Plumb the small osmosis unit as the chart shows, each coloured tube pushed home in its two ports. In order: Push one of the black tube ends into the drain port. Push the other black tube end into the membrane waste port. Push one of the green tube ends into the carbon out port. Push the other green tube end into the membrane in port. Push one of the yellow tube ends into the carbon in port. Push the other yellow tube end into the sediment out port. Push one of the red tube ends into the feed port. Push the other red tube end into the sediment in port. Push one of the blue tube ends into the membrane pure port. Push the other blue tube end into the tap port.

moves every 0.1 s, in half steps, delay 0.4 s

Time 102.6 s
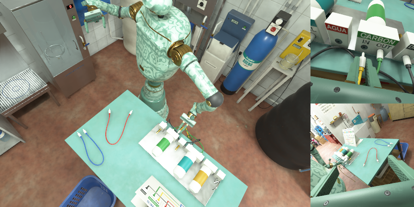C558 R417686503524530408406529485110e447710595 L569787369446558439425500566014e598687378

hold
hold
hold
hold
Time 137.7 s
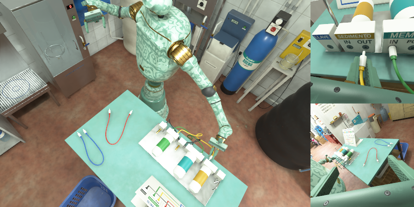C558 R417686503524530408406529485110e447710595 L620788323462556427430534562014e608721418

hold
hold
hold
hold
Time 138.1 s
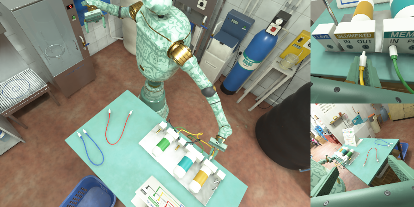C558 R417686503524530408406529485110e447710595 L620788323463557427430535562014e608721417

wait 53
L498500500
L497504497
L495506495500500502500
L492506494
L494506493500502500500
L494502493
L494500493
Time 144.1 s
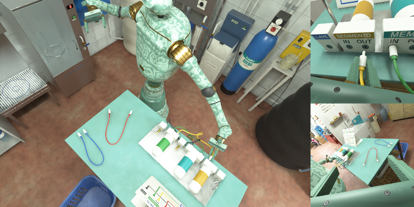C558 R417686503524530408406529485110e447710595 L620788323462556426430534562014e608721417

L494500493
L494500491
L492500492
L492498492
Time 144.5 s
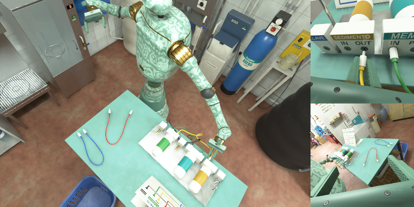C558 R417686503524530408406529485110e447710595 L619789322461556427430534563014e606722414

L492500492
L491500488
L489500488
L488500486
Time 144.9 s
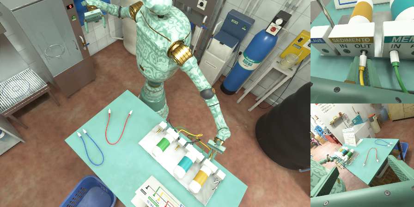C558 R417686503524530408406529485110e447710595 L617789320462556427430534563014e606722413

L488500486
L486500483
L485500481
L483500479
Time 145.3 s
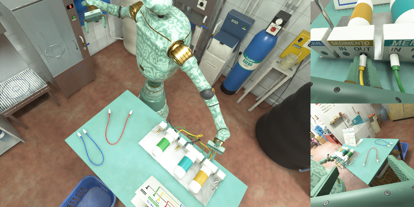C558 R417686503524530408406529485110e447710595 L616789319462556427430534563014e605722413

L500502498500500500500
L500502498
hold
hold
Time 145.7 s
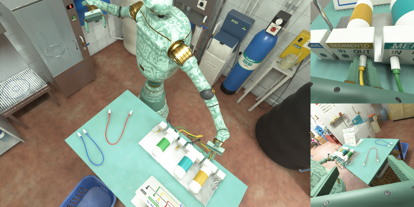C558 R417686503524530408406529485110e447710595 L615789318462557427430534563014e605722412

hold
hold
hold
L498500500
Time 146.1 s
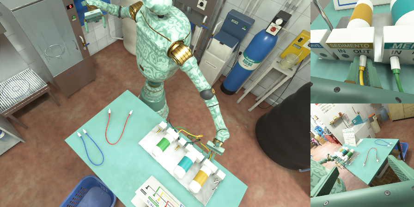C558 R417686503524530408406529485110e447710595 L615789318462556427430534563014e605722412

L500500502
L501500504
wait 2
L500500502500502500510
hold
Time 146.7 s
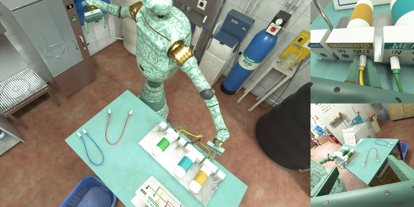C558 R417686503524530408406529485110e447710595 L615789318462556427430534563014e605722412

L500500502
hold
L500494502500500500509
L503486503
L504470509500502502500
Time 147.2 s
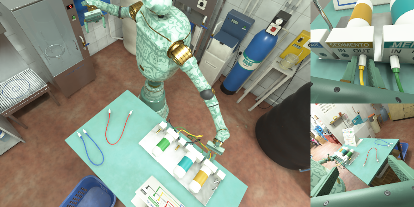C558 R417686503524530408406529485110e447710595 L615789318462556427430534563024e605722412

L501450520503506505500
L490434537507514511500
L471426558510528518500
L447432572514540523500
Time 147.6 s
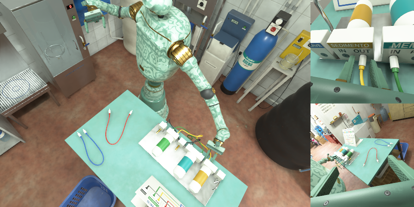C558 R417686503524530408406529485110e447710595 L616788318462556427430534563033e606722414

L424450578518548524500
L406466572520552522500
L396476564519554518500
L391480553513552513500
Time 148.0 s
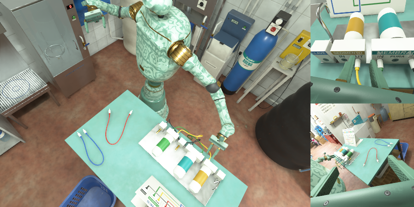C558 R417686503524530408406529485110e447710595 L614777324453557432434528569033e616714423

L389484543511548510500
L388484537508544506500
L388484531505542503500
L390484528502542501500
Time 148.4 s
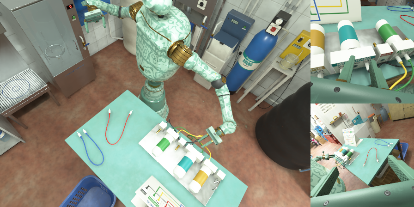C558 R417686503524530408406529485110e447710595 L595766342423554466463506593033e621706424

L391484526502540500500e483500453
L391484526500538500500
L393482526500536500500
L393480528500536498500
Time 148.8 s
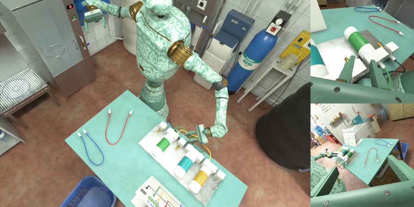C558 R417686503524530408406529485110e447710595 L574763349415552493491499600033e620704417

L394480530498534499500
L396478531498534499500
L398474531498534499500
L399474532496532499500
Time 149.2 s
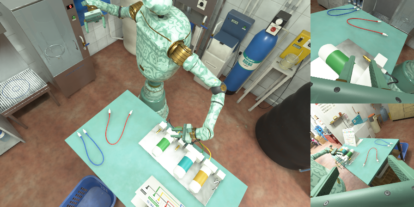C558 R417686503524530408406529485110e447710595 L547760356417551521523498597033e616704407

L399472534496532499500
L402470536498532499500
L406468535496530499500e430506447
L407466533496528499500e422522459
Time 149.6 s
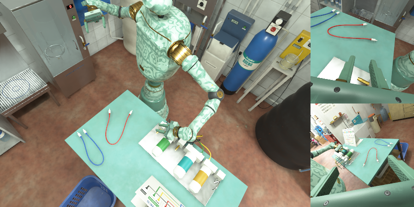C558 R417686503524530408406529485110e447710595 L524755363426553541548498588033e608702393

L406464535496530499500e411530464
L406462535496530499500
L406462537496528499500
L406460537496528499500
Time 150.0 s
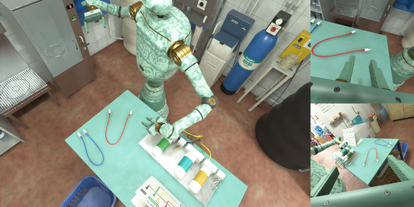C558 R417686503524530408406529485110e447710595 L502749371438555557567499574033e594701380

L408458538498530499500
L410456538498530499500
L410458538496528499500
L409460540496528501500
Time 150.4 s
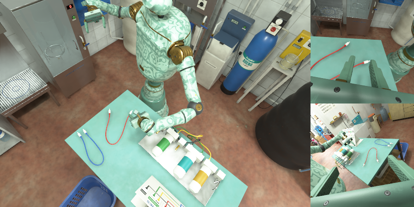C558 R417686503524530408406530485110e447710595 L482742380453557568582500557033e573708373

L409460542496528501500
L418466542496526499500
L429476540498522499500
L448490531498516500500
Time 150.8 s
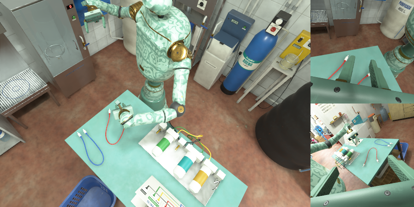C558 R417686503524530408406529485110e447710595 L462733388471559575593500536033e546707370

L470504522498510500500
L489508513
hold
L500502500
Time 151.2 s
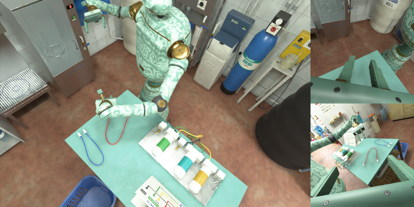C558 R417686503524530408406530485110e447710595 L444726397487561578599499517033e521698374

L500500500
hold
hold
hold
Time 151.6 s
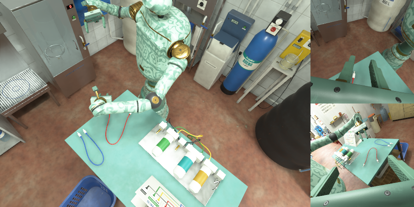C558 R417686503524530408406530485110e447710595 L440727401491561578599499512033e515697376

L504500501
hold
hold
hold
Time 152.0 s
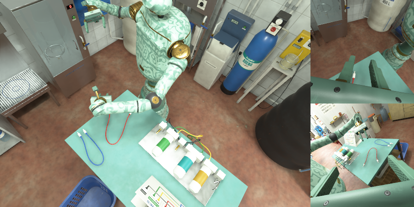C558 R417686503524530408406530485110e447710595 L439727401491561578599499512033e515697376

R500502500 L500502500
R500510500e500508500 L500508500e500508498
R500520500e500520502 L502520500e502514493
R500528500e498530500 L502530500e504522491
R500538500e500536500 L500538500e502530491
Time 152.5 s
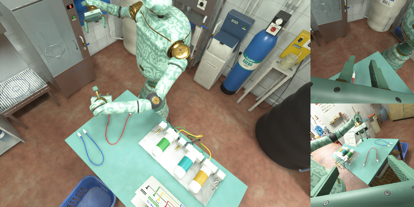C558 R417686503524530408406529485110e447710595 L440727401490561578599499512033e515697376

R500546500e504542501 L500546500e502536491
R502548500e504544499 L500548500e500538492
R502542500e501542498 L500542500e500538492
R500540500e500540498 L500540500e502536491
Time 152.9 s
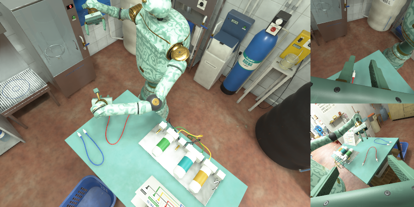C558 R417691503524530408406530485110e447714595 L440732401491561578599499512033e515700375

R500540500e500540498 L502540500e502538491
R500538500e498540499 L502538500e502538491
R500538500e498542499 L500538500e500538492
R502538500e498542499 L500538500e500540492
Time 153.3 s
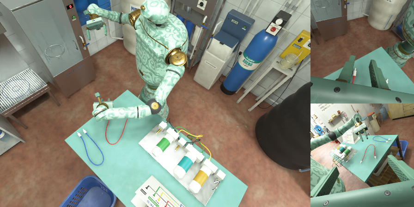C558 R417701503524530408406529485110e448723595 L440743401491561578599499512033e516709373

R502540500e500544498 L500540500e500542492
R500538500e497542497 L500538500e502540489
R500538502e497544497 L502540500e502540489
R502540501e499544496 L502542500e502542489
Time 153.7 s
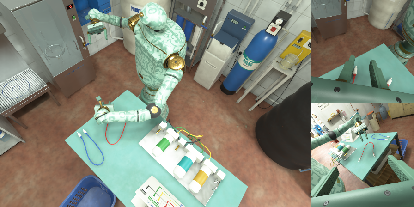C558 R416710502524530408406529485110e448732595 L440752401491561578599499512033e516717371

R502542500e499544496 L500542500e500544490
R500540500e497544497 L500540500e500542490
R500542500e499546496 L500540500e502542489
R500542500e501546494 L502540501e502544489
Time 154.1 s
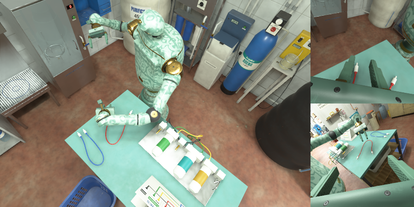C558 R417719503524530408406530485110e447742594 L440761400491561578599499512033e517726369

R502538500e499544494 L502538501e502542489
R502536501e497542497 L502536500e499540488
R502538501e499546496 L500538500e499542488
R500536500e497546495 L500536502e501540487
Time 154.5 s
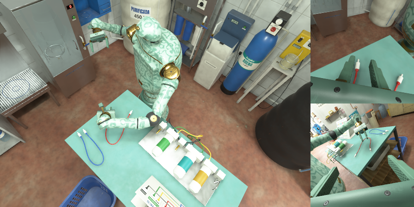C558 R416729502524530408406530485110e447752593 L440770400490561578599499512033e517735367

R502528500e492542494 L502526501e501536485
R502516501e495530495 L502516500e502524489
R502506501e497514497 Le501508494
hold
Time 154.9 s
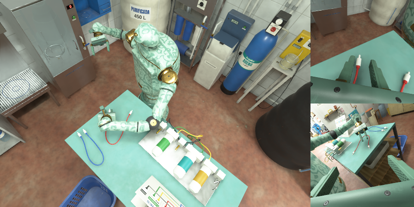C558 R417737503524530408406530485110e447762592 L440779401491561578599500512033e517745364

hold
hold
hold
L497516515502498501500
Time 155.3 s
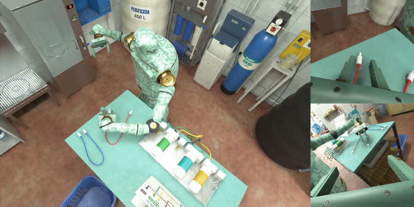C558 R417740503524530408406529485110e446768591 L440781401490561578599500513033e518750362

L492530527502496501500
L492536527
L494534520500498500500
L499528513
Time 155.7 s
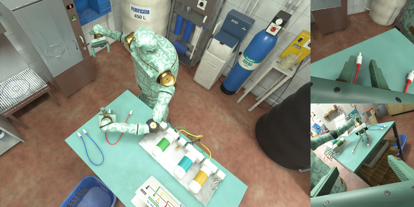C558 R417740503524530408406529485110e446768591 L440782401490561578599500513033e518750362

L499520506
L500514502
L500510500
L500510500
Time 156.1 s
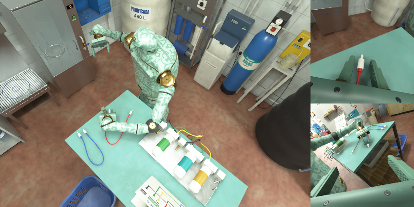C558 R417740503524530408406529485110e446768591 L438789406489560579599500514033e517755364

L500508502
hold
hold
L500502500500500500467
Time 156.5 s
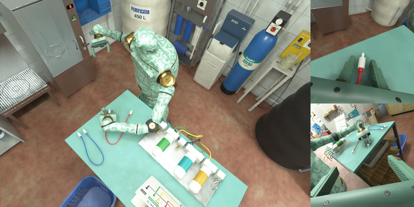C558 R417740503524530408406529485110e446768591 L438792407488560579599500515033e517756365

hold
hold
hold
hold
hold
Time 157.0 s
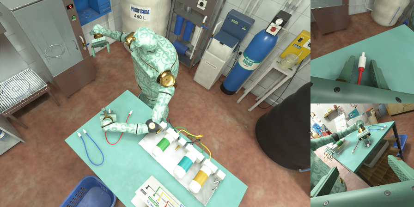C558 R417740503524530408406529485110e446768591 L438793407489560579599500515021e517756365

L500492502
L504480501500498502500
L520460497505494503500
L537448493509490504500
L564444491512486507500
L585448488516482508500
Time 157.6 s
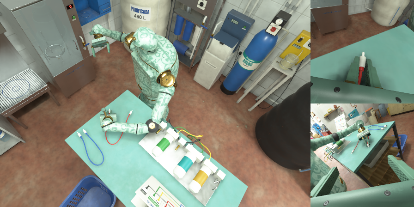C558 R417740503524530408406529485110e446768591 L438793407489560579599500515014e517756365

L598454487519480510500
L602462486517478510500
L602468486514478509500
L603470486514480507500
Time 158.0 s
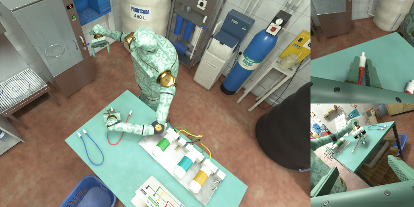C558 R417740503524530408406530485110e446768591 L446783405480556581597503522014e530755361

L605472485511482504500
L604474487509482502500
L604474487508482498500
R500500502 L603476484507480496500e558336554
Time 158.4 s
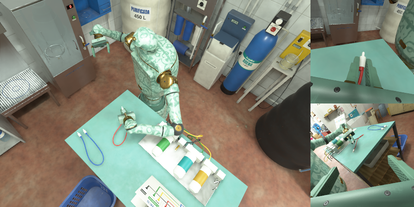C558 R417740503524530408406529485110e446768591 L467774402462544581592506539014e561750360

L604478479505478495500
L605480477506478492500
L607482474508476490500
L607486472509474487500
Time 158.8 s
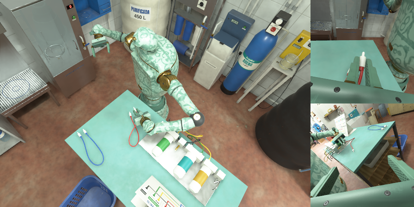C558 R417740503524530408406529485110e446768591 L490768399450538578585505553014e584719366

L606490469511472485500
L604496463511470485500e522464558
L603502457513466485500e525484552
L602506455517460486500e518490541
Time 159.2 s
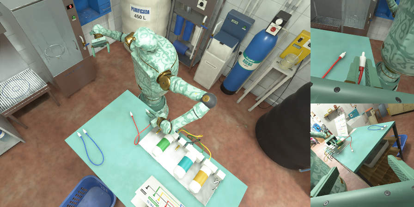C558 R417740503524530408406529485110e446768591 L513764394439538569574497567014e593694382

L601512451517454486500e511492530
L599516450517450486500e511496522
L593520451516444488500e513500520
L588522454512440489500e511502522
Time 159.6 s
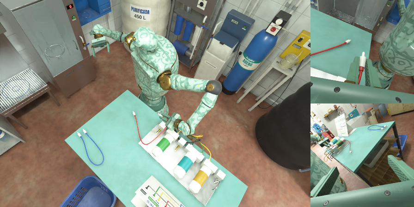C558 R417740503524530408406529485110e446768591 L536763386428541556555484582014e599685396

L579526459508438490500e512500524
L569528463506438490500
L562530467506438490500e505494519
L559534470504436489500e500492516
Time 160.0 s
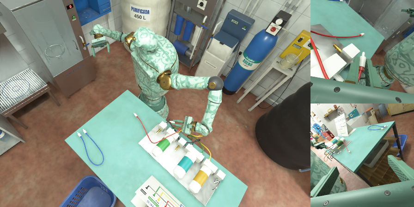C558 R417740503524530408406529485110e447768591 L556766376415542532519468593014e601684401

L553540471503436487500
L546546470505440486500
L532552472504450489500
L519552475502462491500
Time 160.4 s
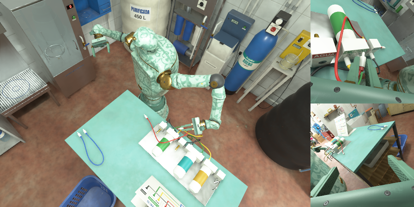C558 R417740503524530408406529485110e447768591 L571771368412547494474463589014e604684406

L506540482502478493500
L500524490
L499512496
hold
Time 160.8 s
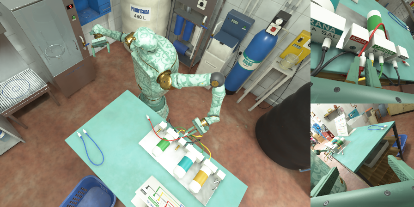C558 R417740503524530408406529485110e446768591 L580780362424554463440465572014e606685410

L500500500
hold
hold
hold
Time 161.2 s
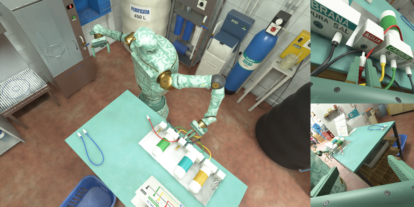C558 R417740503524530408406529485110e446768591 L581787359432557454430466562014e608688409

L500500498
L496500493499498502500
L493500489
L493500489499498502500
L494500491
L494500491
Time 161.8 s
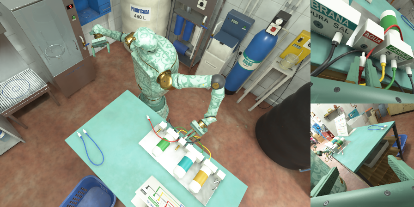C558 R417740503524530408406529485110e446768591 L581787358432557454430466562014e607688409

L492500492
L492500492
L492500492
L491500490
